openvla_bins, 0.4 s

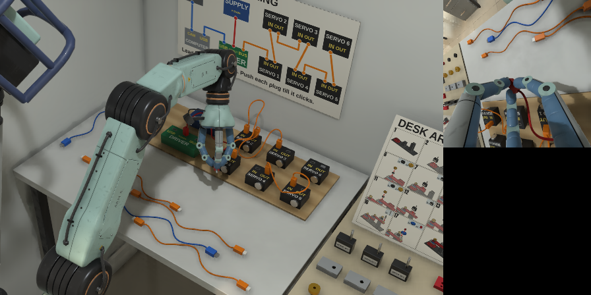R -14 36 1581, -2 99 16, -13 -16 98, 16, tips 0 -22 147, 12 -5 143, -12 -6 143. Base. Camera 1152, 5 -77 -64

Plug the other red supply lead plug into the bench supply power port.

103 79 136 175 150 147 43 128 128 128 128 128 128 128 128 128 128 128 128
